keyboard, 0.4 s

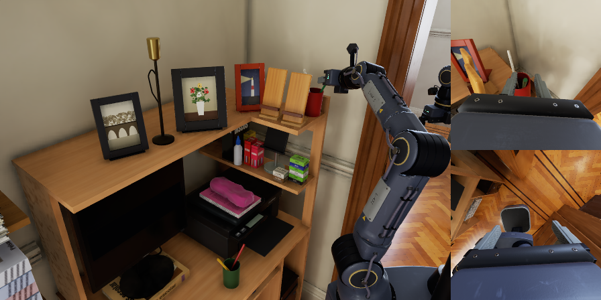R 712 529 1044, 0 100 0, 100 0 9, 110. L 345 350 1138, -23 34 91, 97 16 19, 36. Camera 1034, 0 48 88, 100 1 0

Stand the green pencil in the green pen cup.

L> a1 f2 w5 x36
